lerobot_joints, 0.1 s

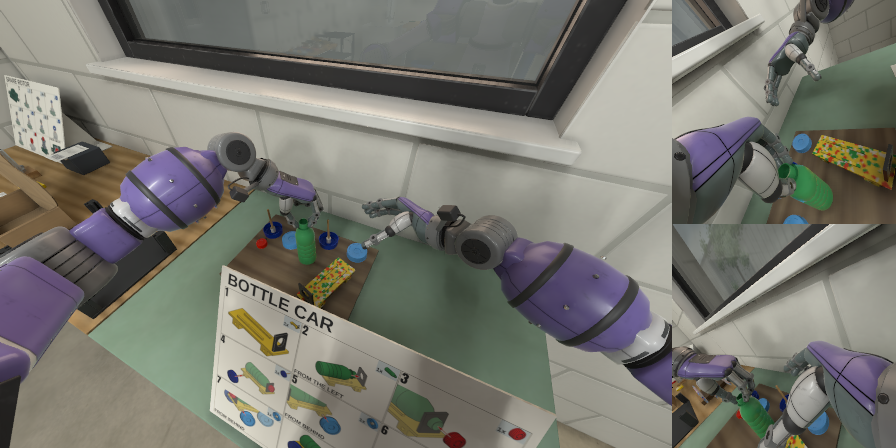R joints 66 38 -64 100 65 -26 64, 512 47 190, -13 86 -50, 99 15 0, 96, tips 15 -9 124, 21 102 125, 4 103 125, -12 103 122. L joints 63 48 -41 91 82 -69 -35, 521 202 151, 1 -2 -100, -50 87 -3, 18, tips 15 -31 124, 23 -62 125, 6 -66 125, -10 -41 58. Torso joints 490. Base. Camera 132 20 565, 69 18 -71, 25 -97 0
{"right_j1.pos": 66.3, "right_j2.pos": 37.7, "right_j3.pos": -64.5, "right_j4.pos": 100.2, "right_j5.pos": 64.6, "right_j6.pos": -26.4, "right_j7.pos": 64.1, "right_grip.pos": 100, "right_thumb_x.pos": 15.2, "right_thumb_y.pos": -8.9, "right_thumb_z.pos": 123.9, "right_index_x.pos": 21.0, "right_index_y.pos": 102.0, "right_index_z.pos": 125.3, "right_middle_x.pos": 4.0, "right_middle_y.pos": 102.8, "right_middle_z.pos": 125.3, "right_ring_x.pos": -12.5, "right_ring_y.pos": 102.9, "right_ring_z.pos": 121.7, "left_j1.pos": 62.7, "left_j2.pos": 48.0, "left_j3.pos": -40.6, "left_j4.pos": 91.0, "left_j5.pos": 82.5, "left_j6.pos": -69.2, "left_j7.pos": -34.8, "left_grip.pos": 19, "left_thumb_x.pos": 15.0, "left_thumb_y.pos": -30.6, "left_thumb_z.pos": 123.8, "left_index_x.pos": 23.4, "left_index_y.pos": -62.5, "left_index_z.pos": 124.7, "left_middle_x.pos": 6.1, "left_middle_y.pos": -65.5, "left_middle_z.pos": 125.5, "left_ring_x.pos": -10.1, "left_ring_y.pos": -41.4, "left_ring_z.pos": 57.8, "t1.pos": 490.4, "forward.pos": 0.0, "left.pos": 0.0, "turn_left.pos": 0.0}

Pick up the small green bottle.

{"right_j1.pos": 64.5, "right_j2.pos": 34.2, "right_j3.pos": -64.0, "right_j4.pos": 99.0, "right_j5.pos": 59.4, "right_j6.pos": -26.9, "right_j7.pos": 66.7, "right_grip.pos": 84, "right_thumb_x.pos": 15.2, "right_thumb_y.pos": -1.9, "right_thumb_z.pos": 123.9, "right_index_x.pos": 21.0, "right_index_y.pos": 96.0, "right_index_z.pos": 125.3, "right_middle_x.pos": 4.0, "right_middle_y.pos": 92.8, "right_middle_z.pos": 125.3, "right_ring_x.pos": -12.5, "right_ring_y.pos": 92.9, "right_ring_z.pos": 121.7, "left_j1.pos": 65.9, "left_j2.pos": 46.6, "left_j3.pos": -40.5, "left_j4.pos": 91.2, "left_j5.pos": 85.3, "left_j6.pos": -73.5, "left_j7.pos": -37.5, "left_grip.pos": 4, "left_thumb_x.pos": 15.7, "left_thumb_y.pos": -42.7, "left_thumb_z.pos": 120.5, "left_index_x.pos": 22.3, "left_index_y.pos": -57.2, "left_index_z.pos": 122.9, "left_middle_x.pos": 5.8, "left_middle_y.pos": -57.3, "left_middle_z.pos": 121.7, "left_ring_x.pos": -10.1, "left_ring_y.pos": -41.7, "left_ring_z.pos": 56.3, "t1.pos": 490.5, "forward.pos": 0.0, "left.pos": -0.1, "turn_left.pos": 0.0}
